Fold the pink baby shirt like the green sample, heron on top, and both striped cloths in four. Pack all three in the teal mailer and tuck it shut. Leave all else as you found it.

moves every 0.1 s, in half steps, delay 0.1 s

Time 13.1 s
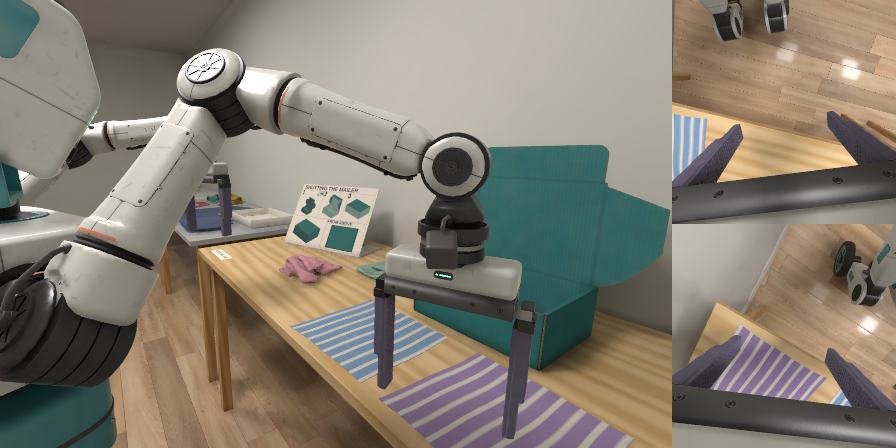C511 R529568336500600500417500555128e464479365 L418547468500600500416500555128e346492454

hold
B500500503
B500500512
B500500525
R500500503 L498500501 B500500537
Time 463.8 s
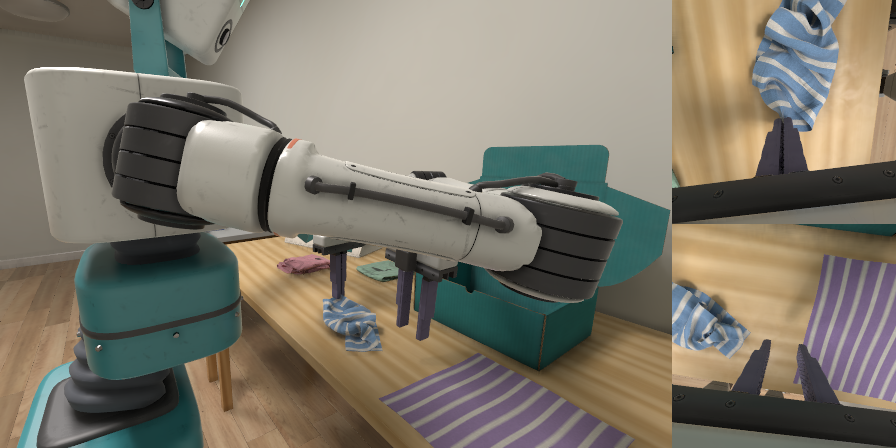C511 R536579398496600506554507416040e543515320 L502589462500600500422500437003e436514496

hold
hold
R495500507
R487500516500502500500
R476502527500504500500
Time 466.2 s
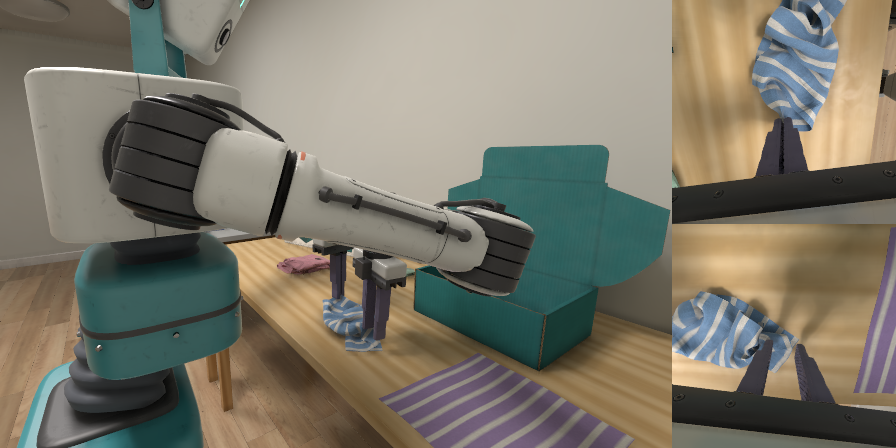C511 R520591417497600505542506409034e539524341 L502589462500600500422500437003e436514496

R500524500499500498500
R500520500
R501516502499500498500
R501510502
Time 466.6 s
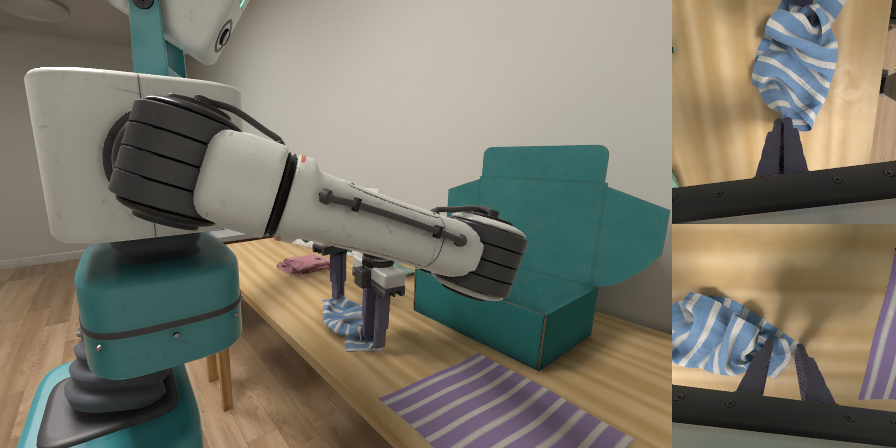C511 R520596417497600504542505409034e538525342 L502589462500600500422500437003e436514496

hold
hold
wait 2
R500500500498500501492
hold
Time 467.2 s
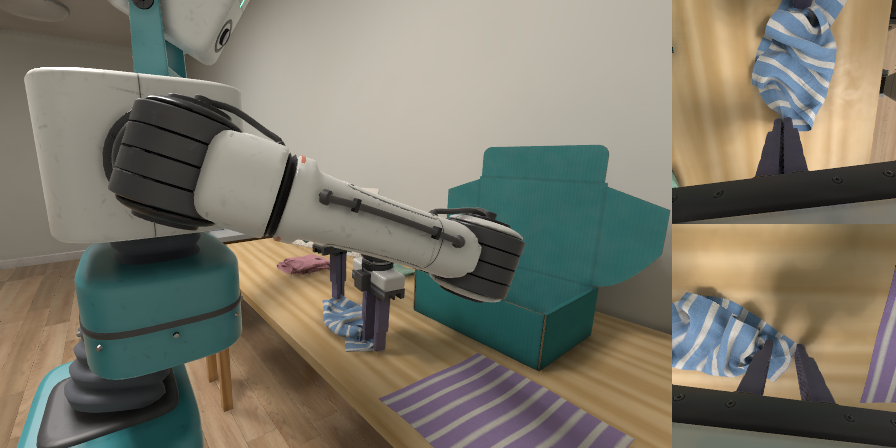C511 R520597418498600503542504409034e538526342 L502589462500600500422500437003e436514496

hold
hold
R500500500502500499490
R500500500500500500490
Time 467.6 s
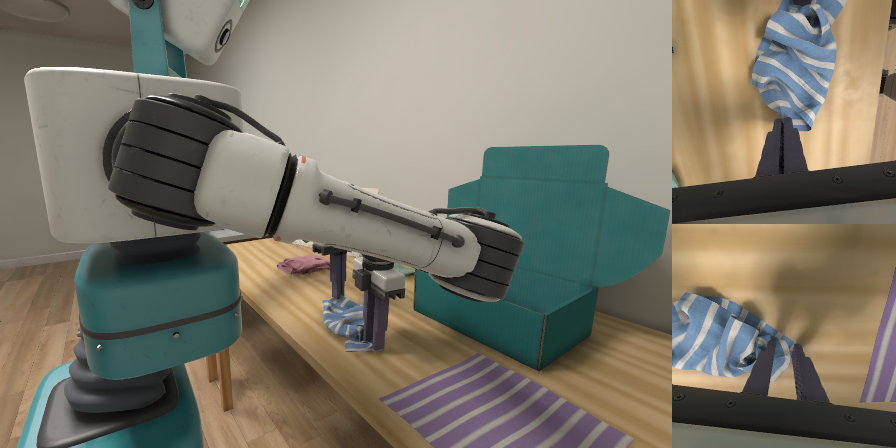C511 R520597418497600503542504409017e538526342 L502589462500600500422500437003e436514496

hold
hold
hold
R500500500502500499492
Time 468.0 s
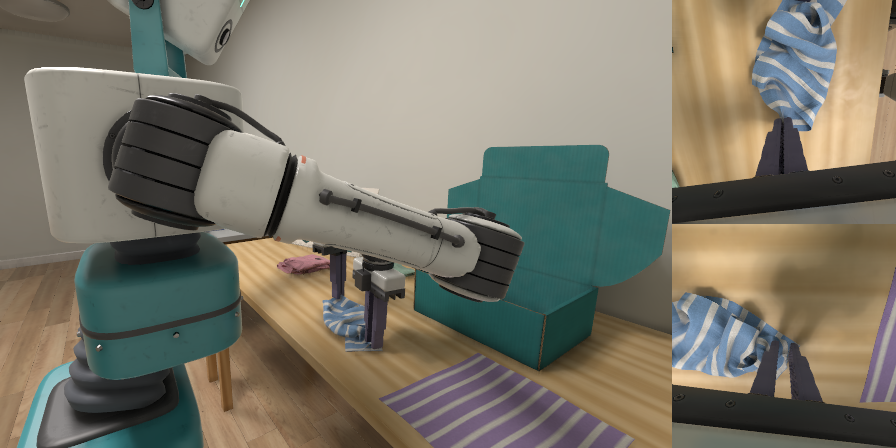C511 R520597418497600503542504409016e538526342 L502589462500600500422500437003e436514496

R500500500502500499492
hold
hold
R500500500498500501494
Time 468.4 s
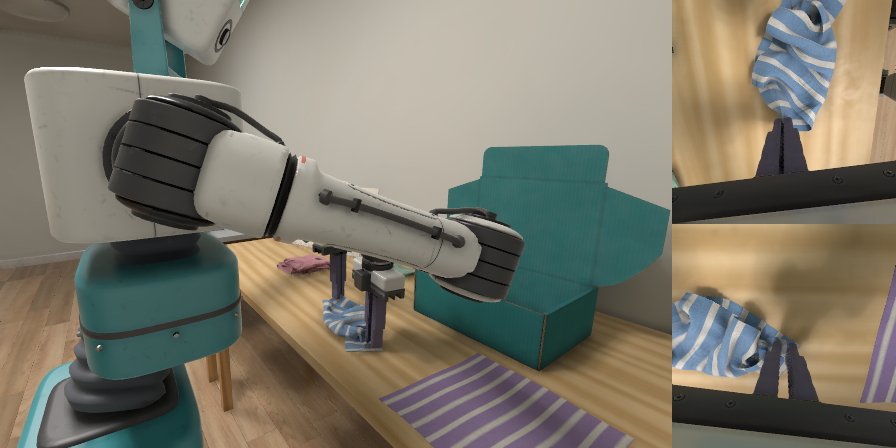C511 R520597418498600504542504409011e538526342 L502589462500600500422500437003e436514496

R500500500498500501494
R500500500500500500495
hold
hold
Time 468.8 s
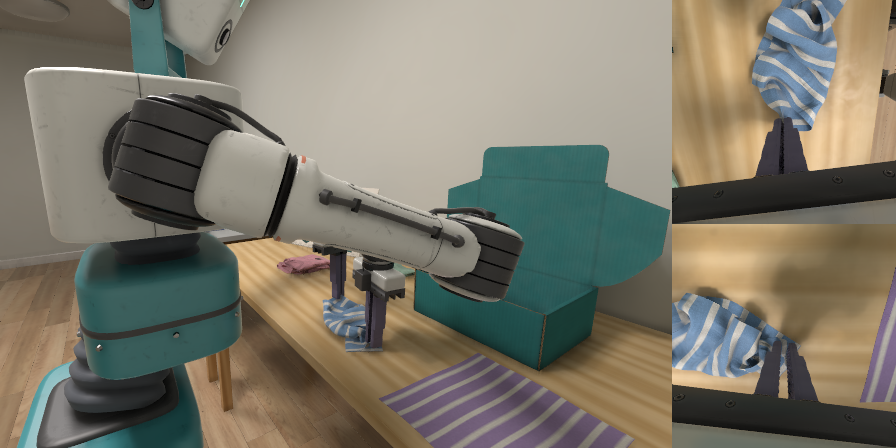C511 R520597418497600503542504409010e538526342 L502589462500600500422500437003e436514496

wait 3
R500494500
R499488498
R496476498499500498500
R492468496
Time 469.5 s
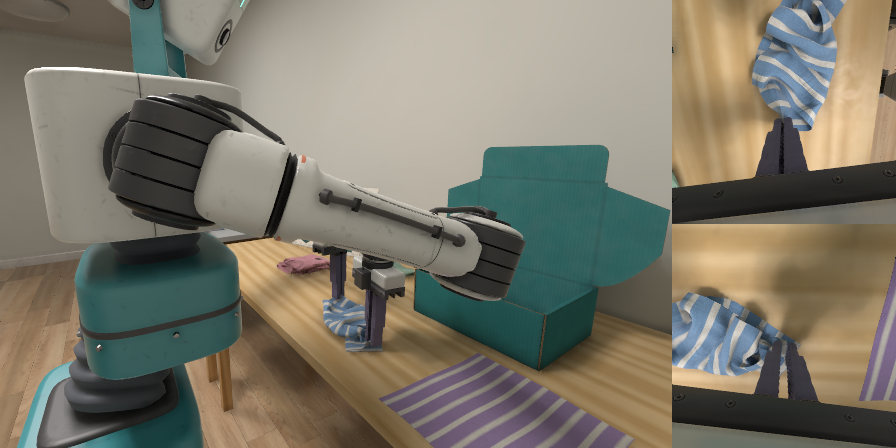C511 R520595417498600503542504409010e539524342 L502589462500600500422500437003e436514496

R488470495
R487476490
R481478490
R474482487
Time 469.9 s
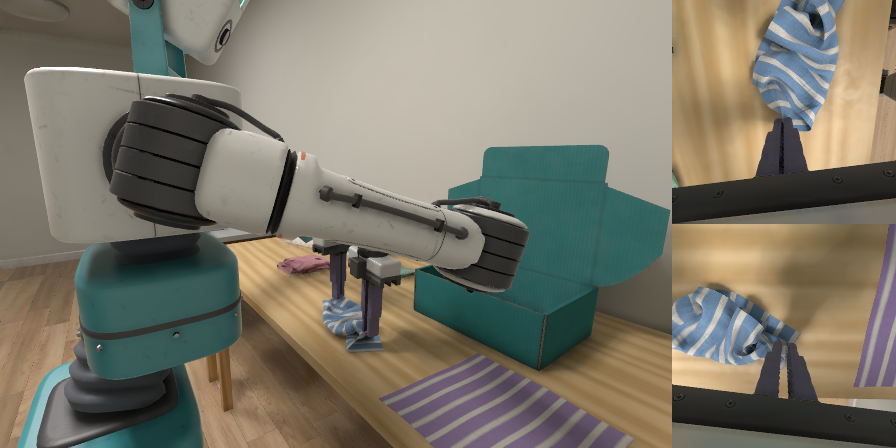C511 R517589416498600503542503409010e539522342 L502589462500600500422500437003e436514496

R469486487
R467490488
R468496490
R470502488
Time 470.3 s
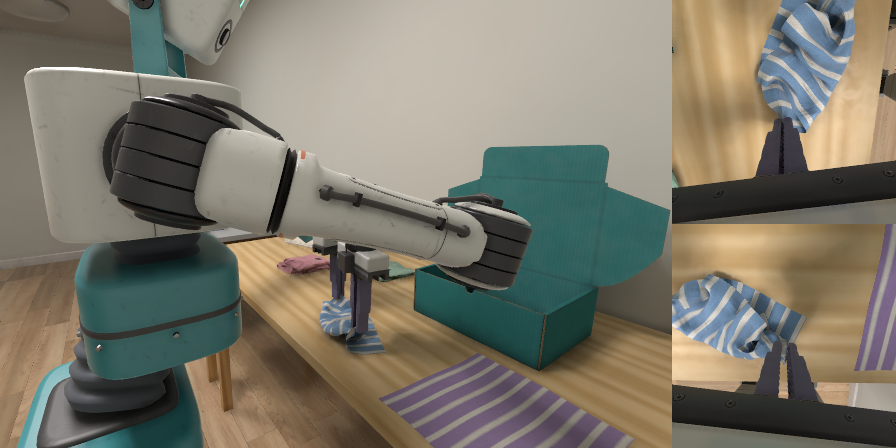C511 R511586413498600503542503409010e539522342 L502589462500600500422500437003e436514496

R471508490
R471514493e497504505
R471522496
R473524496
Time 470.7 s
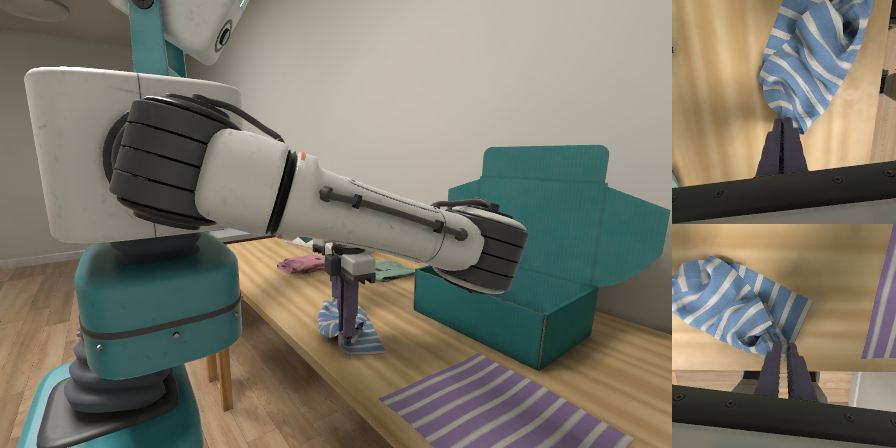C511 R504588412498600503542503409010e539524343 L502589462500600500422500437003e436514496

R479520496
R489514499
R494506499
hold
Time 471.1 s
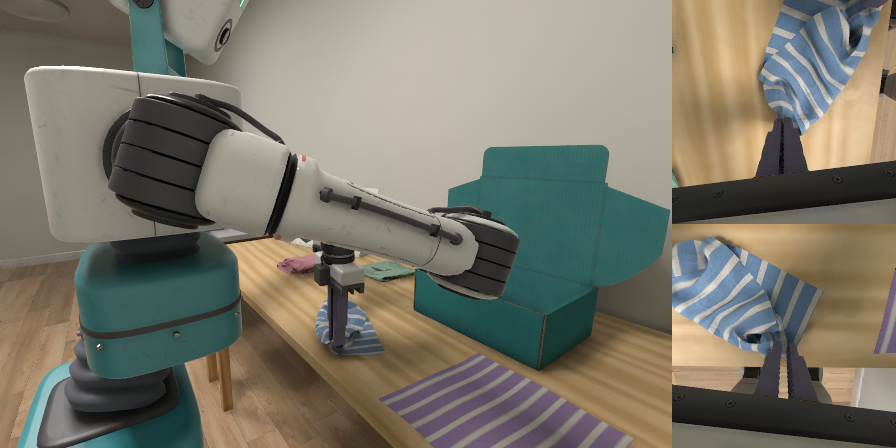C511 R500592411498600503542503409010e538526343 L502589462500600500422500437003e436514496

R500500500
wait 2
R500502500500500500510
R500502500500500500522
R500502500
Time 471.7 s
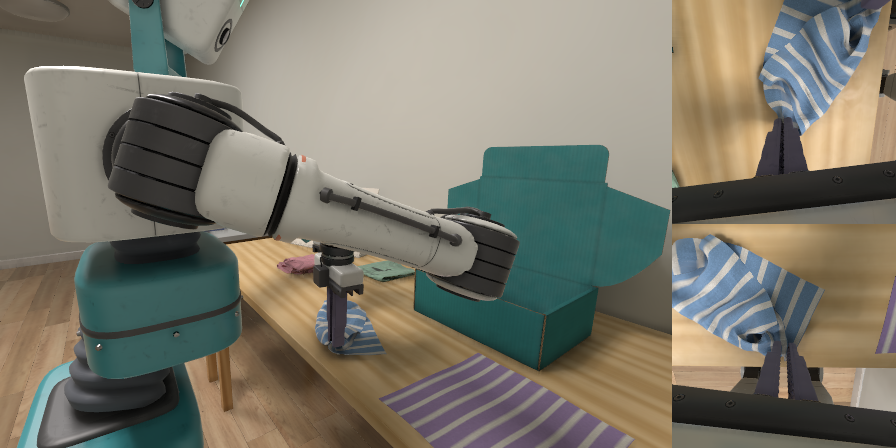C511 R500592411498600503542503409010e538526343 L502589462500600500422500437003e436514496

R500502500
hold
hold
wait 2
R500492500
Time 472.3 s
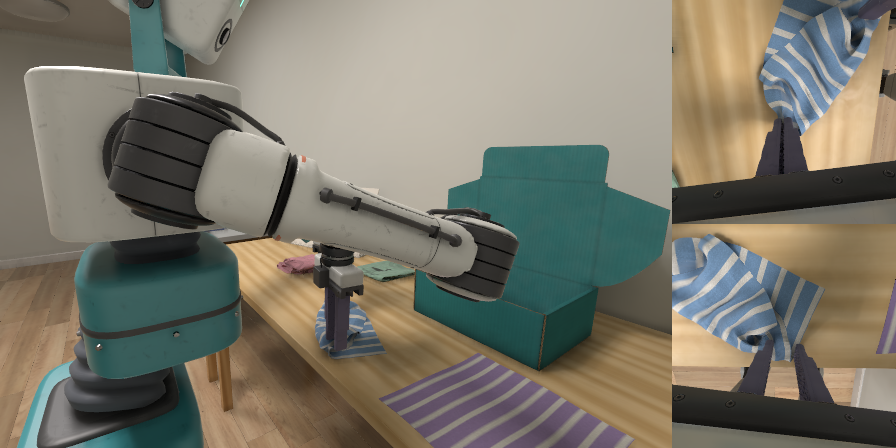C511 R500593411498600503542503409032e538526343 L502589462500600500422500437003e436514496

R500480500502500499500 L500498500
R502466499 L500496500
R502460499500498500504
R504472499500496500500 L501498502
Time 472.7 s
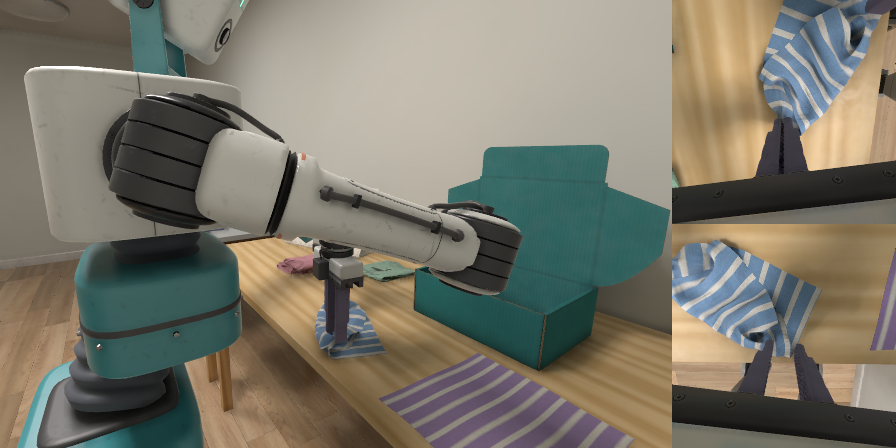C511 R500586411499600503543504410032e539523343 L502589462500600500422500437003e436514496

R506488501500492500500 L501498502
R512494498500486500500 L500498500500498500500
R516496495500480500506 L500498500500496500500
R519498495500472500500 L500500503500494500500
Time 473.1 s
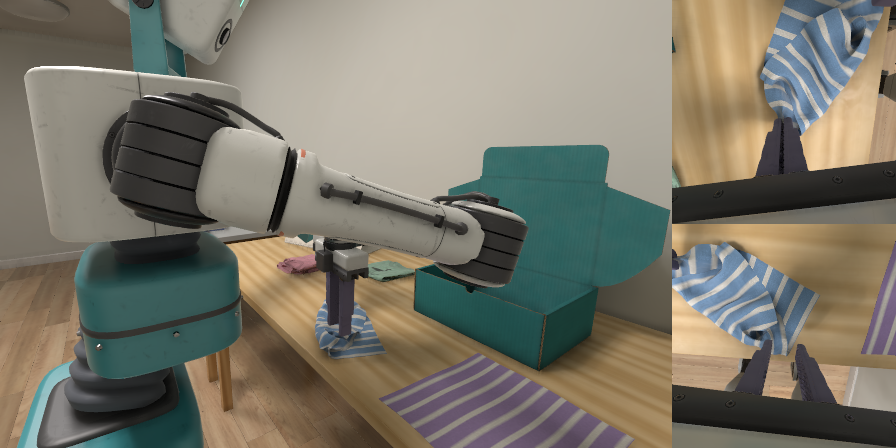C511 R503584410498600503552504415042e540521342 L502588462500600500423500436003e436514496

R522498495500468500500 L500500503500494500500
R525498495500466497500 L500500503500494500500
R523498497500466497500 L500498503500494500500
R522500498502466499500 L500500503500494500500
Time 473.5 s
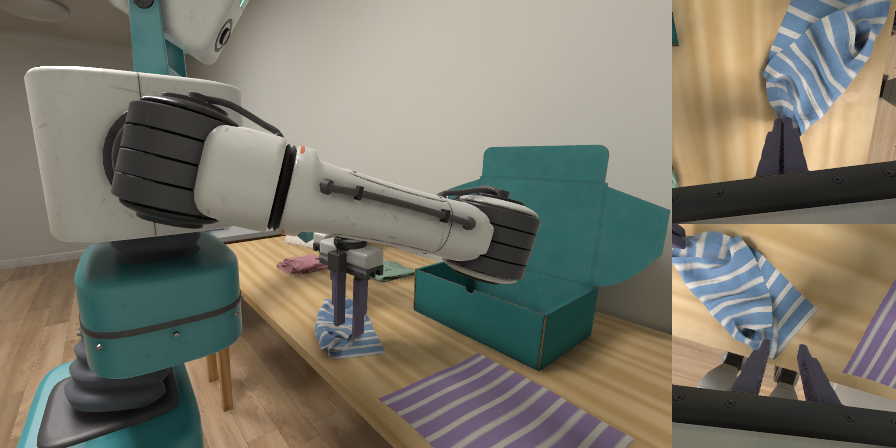C511 R508584409499600503572503431042e541519339 L502588462500600500426500432003e436514496

R520500499502466499504 L500500503500494500500
R517500502500468500500 L500500503500494500500
R514500501500470500500 L500498503500494500500
R513502503502472499500
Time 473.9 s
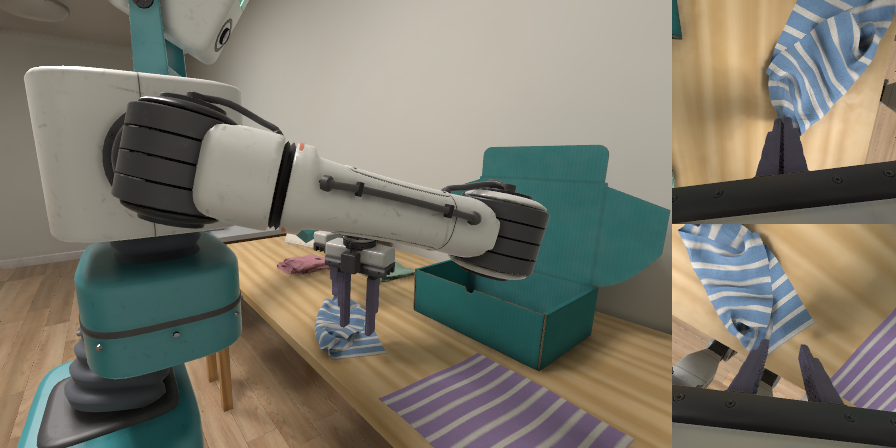C511 R511584409498600503587503451046e542518338 L502588463500600500430500429003e435514497

R511504504500472497500 L503498503500496500500
R511504504499472498500 L501498504500496500500
R509506505500474500500 L500500503500496500500
R509508505502474499500 L500500503500496500500
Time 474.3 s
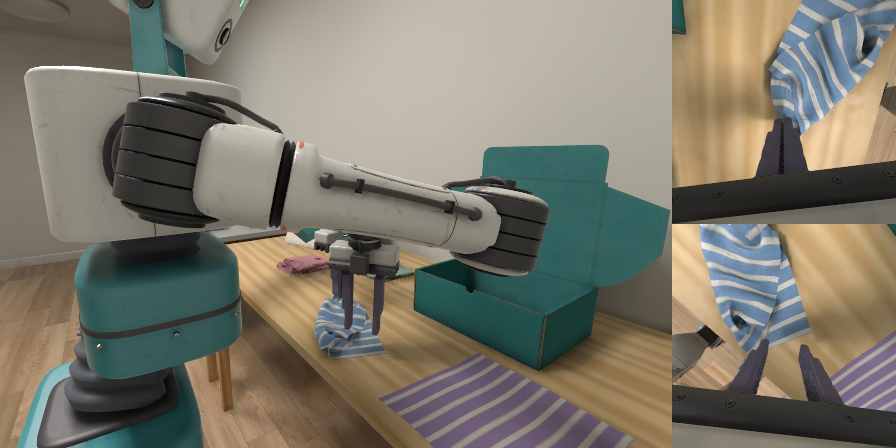C511 R514584410498600503595502468046e542517338 L502588464500600500431500427003e435514497

R511508504502472499500 L500498503500496500500
R509508505502472499500 L500498503500496500500
R508512504500474500500 L501498504500496500500
R508512504500474500500 L501498504500496500500
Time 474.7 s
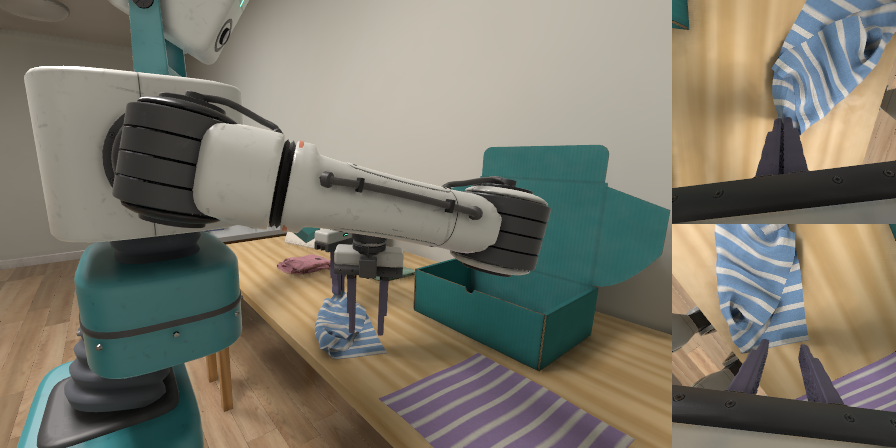C511 R516586411499600503599502489046e542517338 L502588464500600500434500425003e435514497

R508512504502472499500 L500498503500496500500
R507514505502472499500 L500498503500496500500
R507514505500474500500 L501498504500496500500
R505510503500482500500
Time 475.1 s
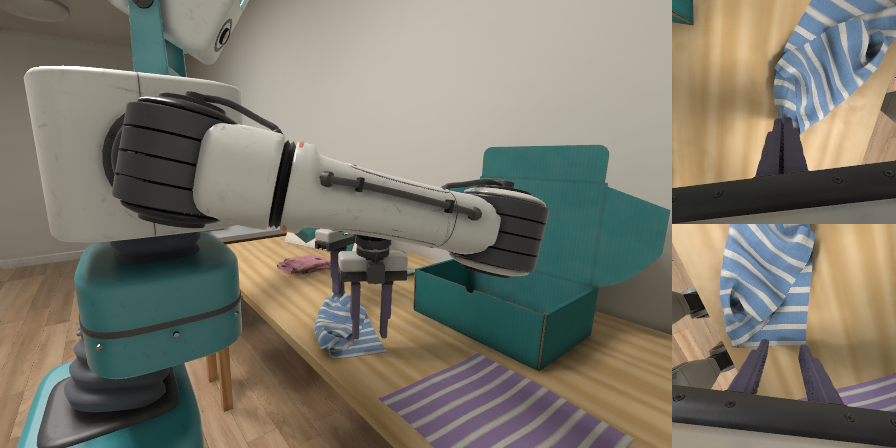C511 R518590412498600503599501512046e541517338 L502587465500600500436500423003e435513497

R503506500500488500500
hold
R500502500
hold
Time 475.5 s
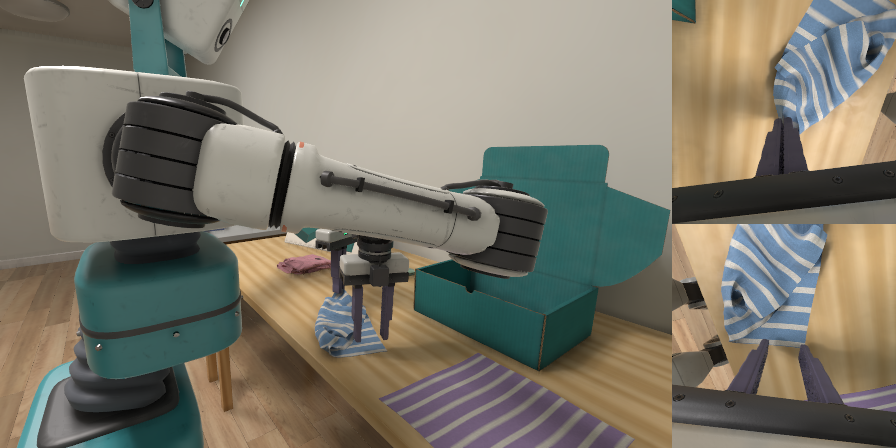C511 R518591412498600503598502518046e541518338 L503587465500600500437500423003e435513497

hold
R501508504499498498500
R502518509496494495500
R502522509496494495500
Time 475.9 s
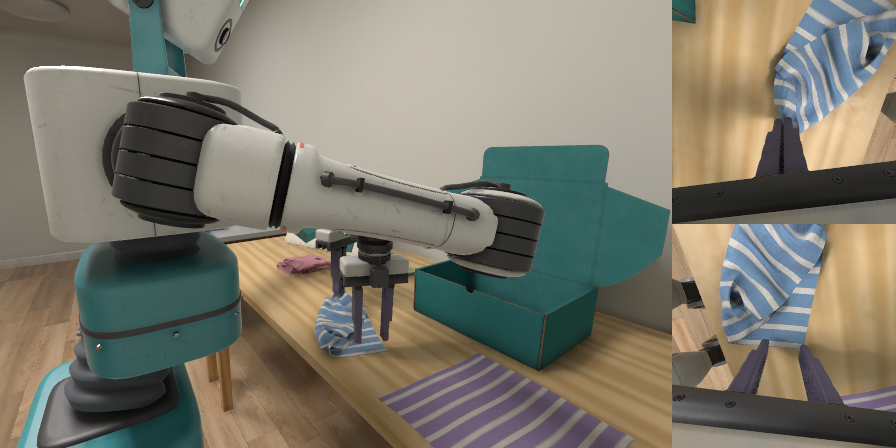C511 R518593413499600502598500520046e541518340 L502587465500600500437500423003e435513497

R504520507497494497500
R501512504 L500500500
hold
R500500500
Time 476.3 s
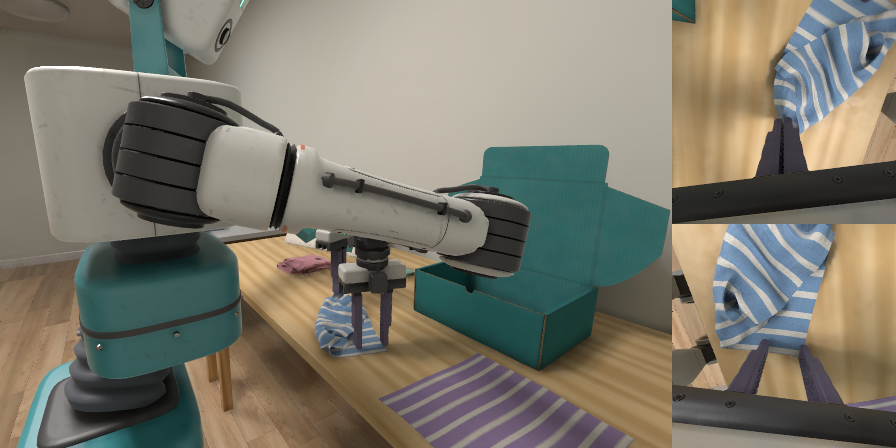C511 R519596414501600500597499522046e540519342 L502587465500600500437500423003e435513497

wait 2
R500502500
R500506500
R500508500498500501500
R500510500
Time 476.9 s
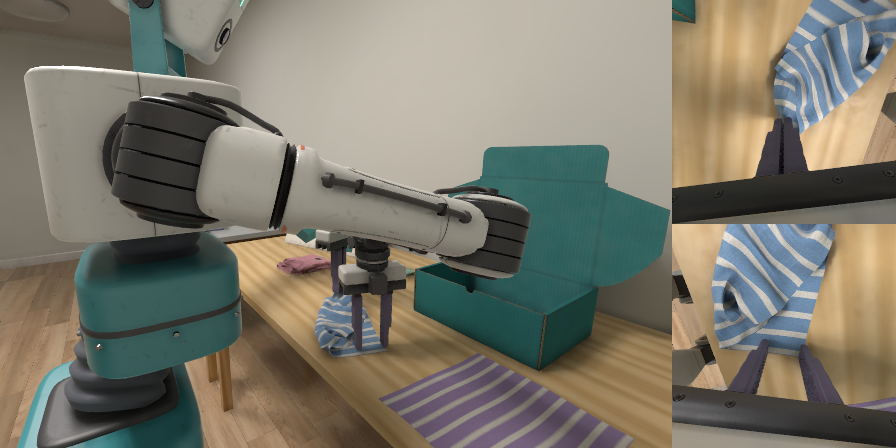C511 R519596414501600500597499522046e540520342 L502587465500600500437500423003e435513497

R500512500
R500512500
R500508500
R500500500
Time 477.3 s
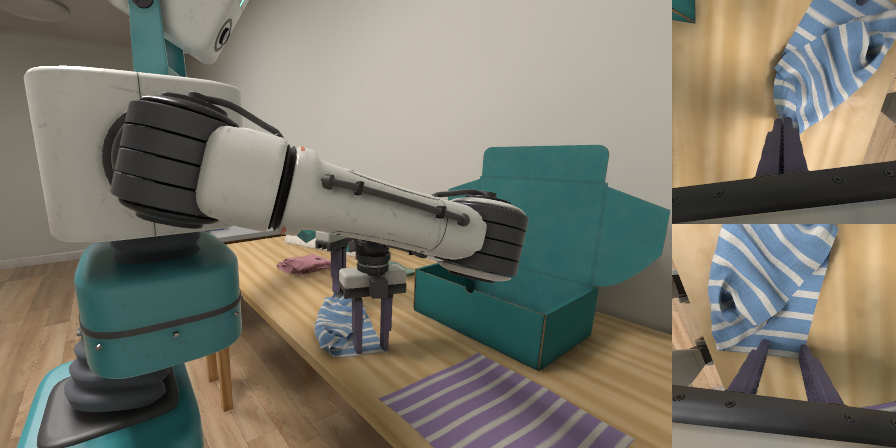C511 R519598414500600500597500522046e540521343 L502587465500600500437500423003e435513497

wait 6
R500502500
R500504500
hold
R500506500500500500493
hold
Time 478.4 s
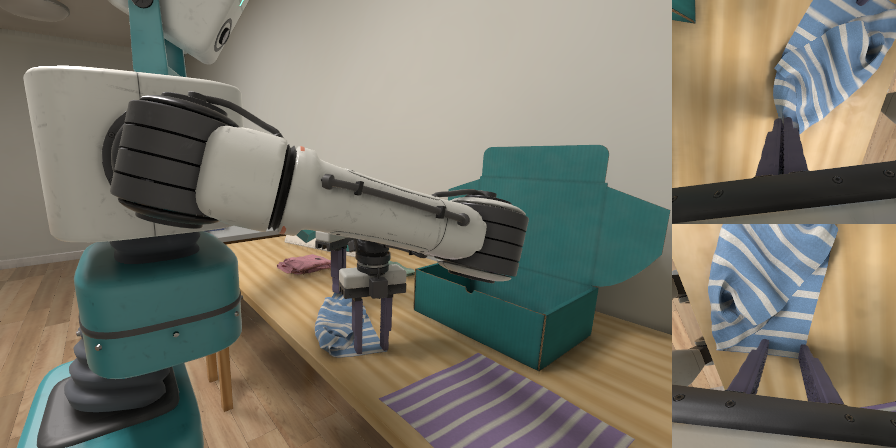C511 R519598414500600500597500522046e540521343 L502587465500600500437500423003e435513497

hold
hold
R500504500500500500497
hold
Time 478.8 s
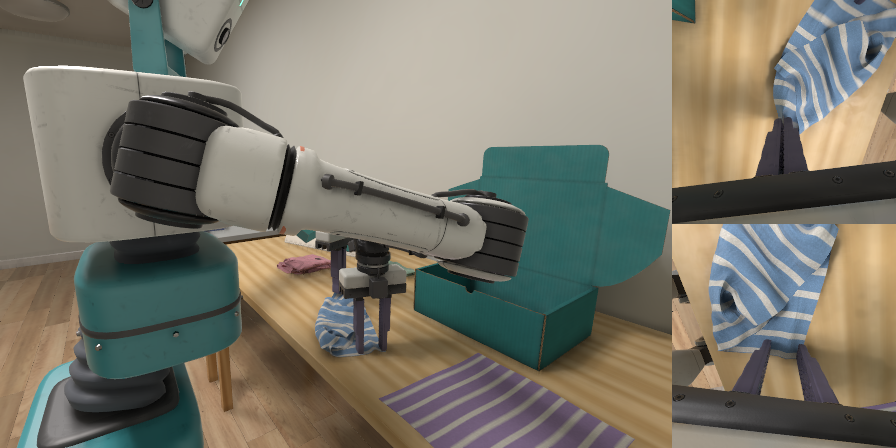C511 R519598414500600500597500522036e540521343 L502587465500600500437500423003e435513497

R500506500500500500494
hold
R500506500500500500495
hold
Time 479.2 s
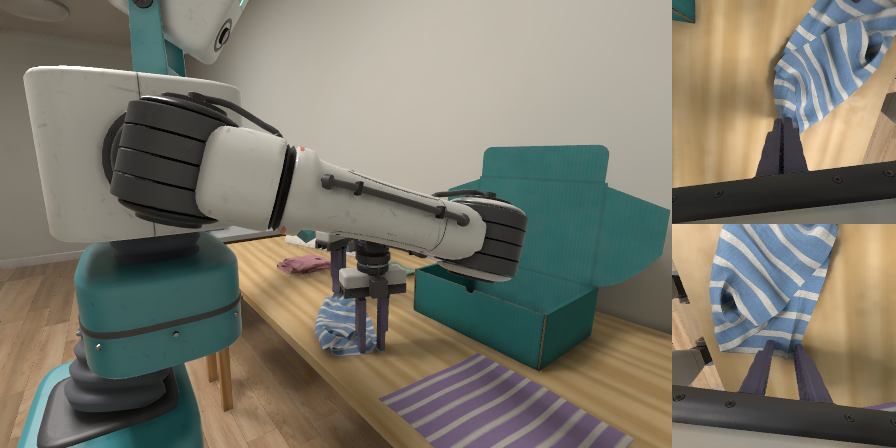C511 R519598414500600500597500522026e540521343 L502587465500600500437500423003e435513497

R500504497500500500496
hold
R500506500499500498494
hold
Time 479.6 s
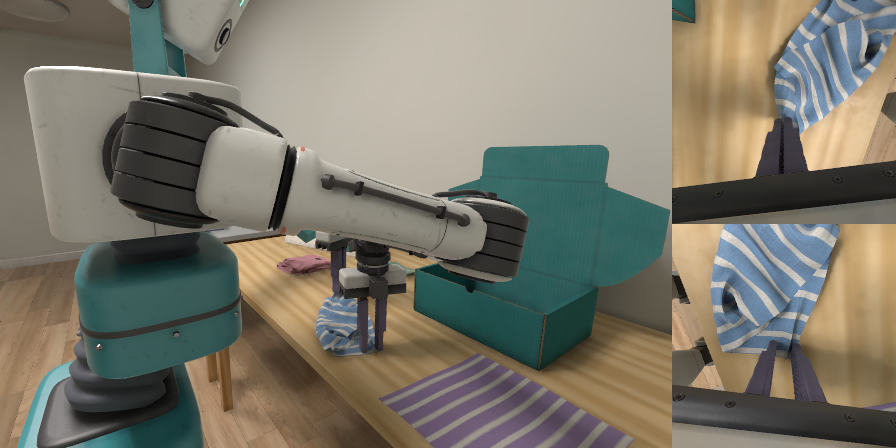C511 R519598414500600500597500522017e540521343 L502587465500600500437500423003e435513497

R502506499500500500496
hold
R502506499500500500495
hold
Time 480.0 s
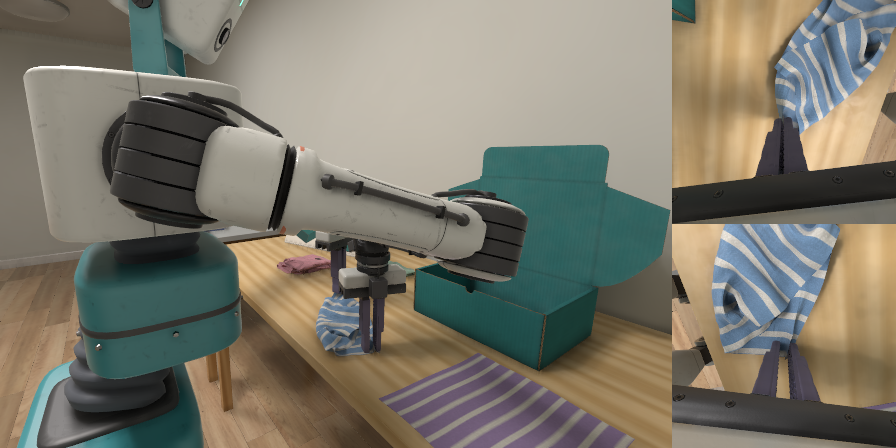C511 R519598414500600500597500522008e540521343 L502587465500600500437500423003e435513497

R499506498498500501497
hold
R499506498
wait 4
R499508498
hold
hold
R499506498
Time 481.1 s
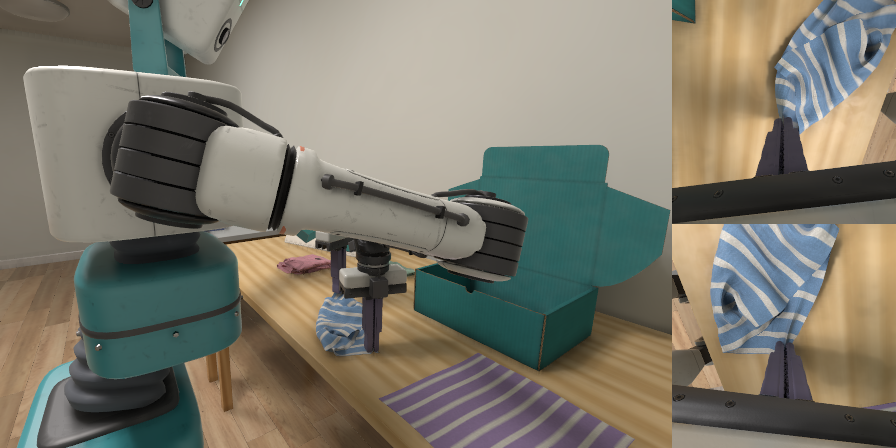C511 R519598414500600500597500522002e540521343 L502587465500600500437500423003e435513497

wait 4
R499508498
hold
R499506498
hold
hold
R499508498
hold
R499506498
hold
hold
hold
R499508498
hold
R499506498
hold
hold
R499508498
hold
R499506498
hold
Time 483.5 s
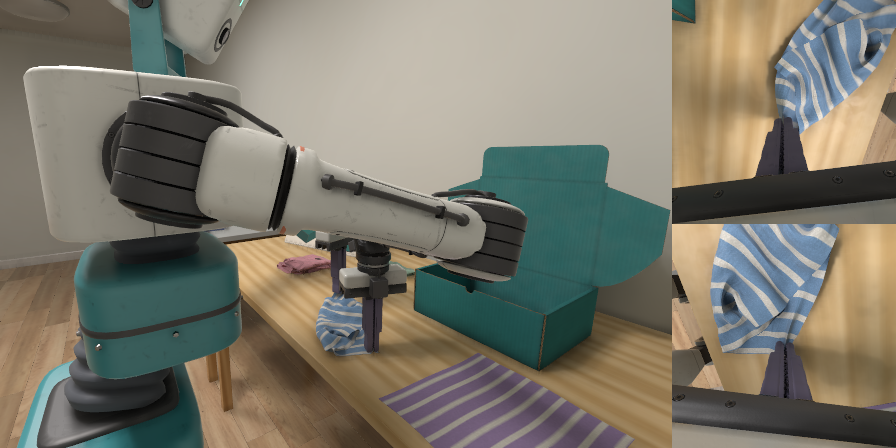C511 R519598414500600500597500522002e540521343 L502587465500600500437500423003e435513497

hold
hold
R499508498
hold
R499506498
hold
hold
R499508498
hold
R499506498
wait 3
R499508498
hold
R499506498
hold
hold
R499508498
hold
R499506498
hold
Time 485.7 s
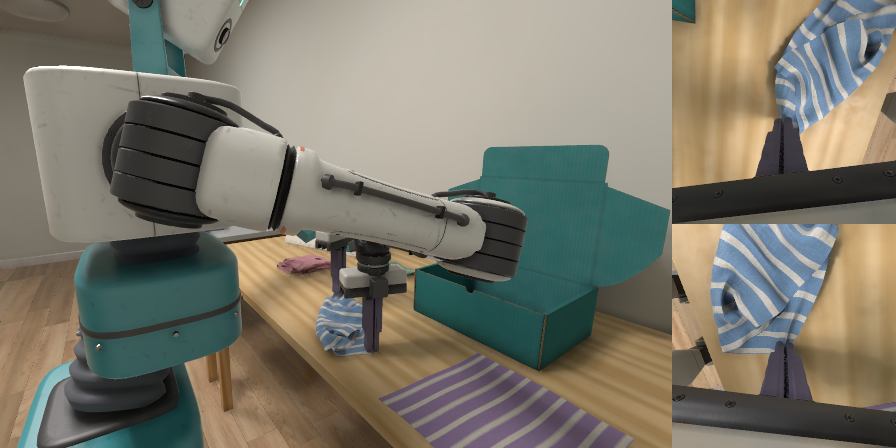C511 R519598414500600500597500522002e540521343 L502587465500600500437500423003e435513497

hold
R502496499500498500500 L500496500500502500500
R504482499500496500500 L502488499500504500500
R511456501500492500500 L506476498500508500500
R517438502500488500500 L510468497500510500500
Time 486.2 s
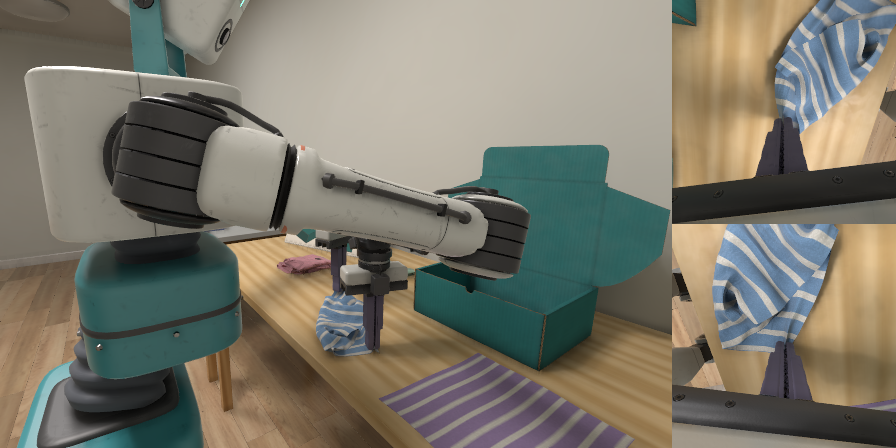C511 R520594414500600500597500526002e540518342 L503584465500600500434500425003e435512497

R524434501500486500500 L512464498500512500500
R528436503500486500500 L513462497500512500500
R534438503500486500500 L516460497500512500500
R539442504499486498500 L520458499500512500500
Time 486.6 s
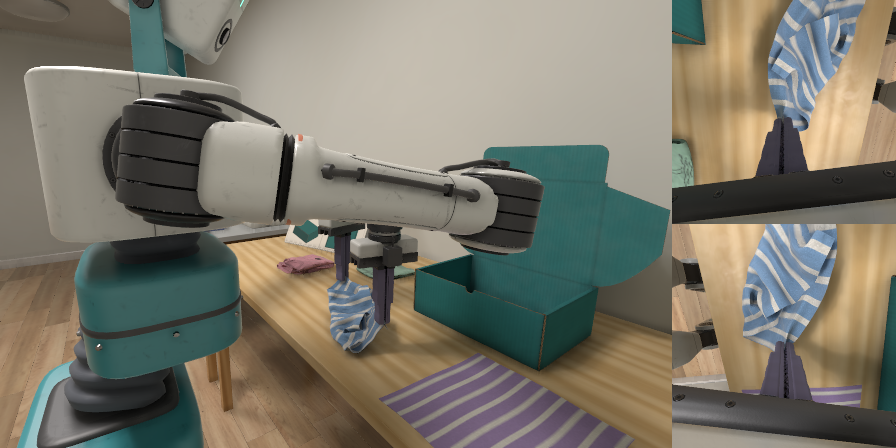C511 R525581415500600500594500535002e542512341 L506577464500600500428500430003e437510497

R545446505499486498500 L524456501500510500500
R549446506500486500500 L528456503500510500500
R552448507500488500500 L531454503500510500500
R552448509500490500500 L529452504500510500500
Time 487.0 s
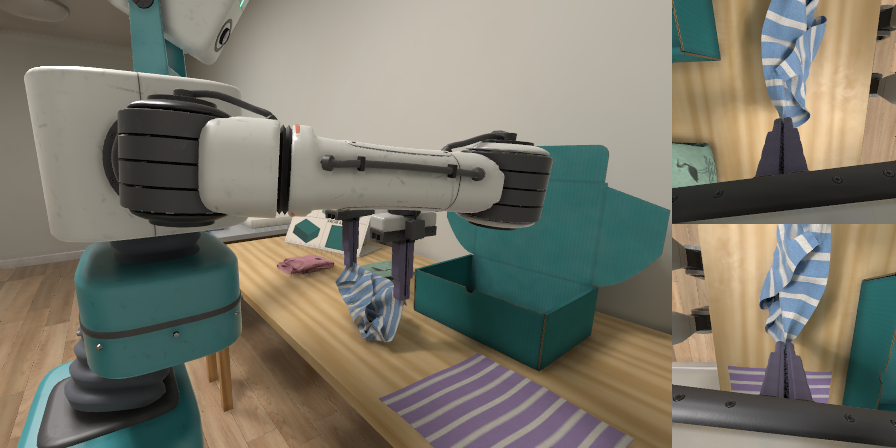C511 R535568415500600500589500545002e543505341 L511567465500600500423500437003e441505495

R547446510500490500500 L531452506500508500500
R546446512500492500500 L530450509500508500500
R547446513499492498500 L533448509502508499500
R547448516499494498500 L534448511502506499500
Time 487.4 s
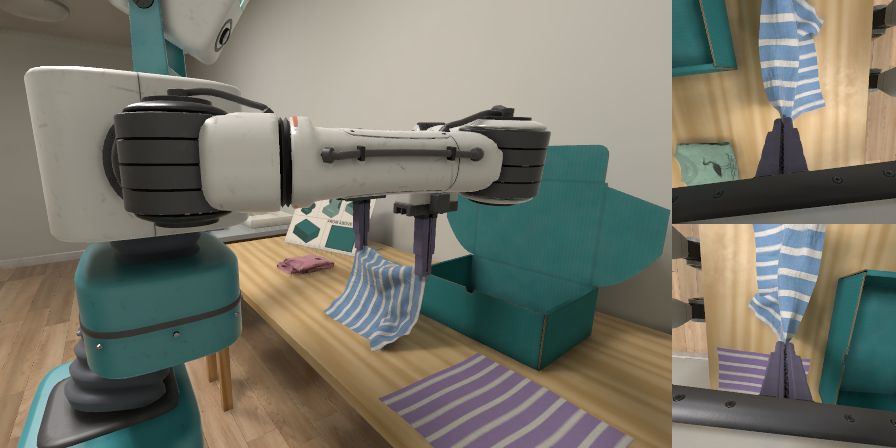C511 R548555418500600500586500552002e542497344 L519554466500600500418500442003e449498491

R545448517500496500500 L536448512500504500500
R542450517500496500500 L534448513500504500500
R533462512502496499500 L526460510
R519478508 L518476506502502499500
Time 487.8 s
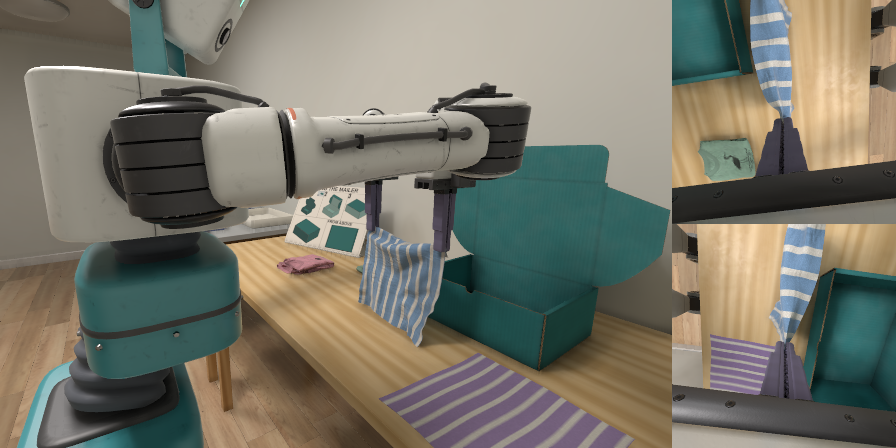C511 R556545421499600500584501554002e541493349 L526544469500600500417500445003e454493487

R508490504 L508490504
hold
hold
hold
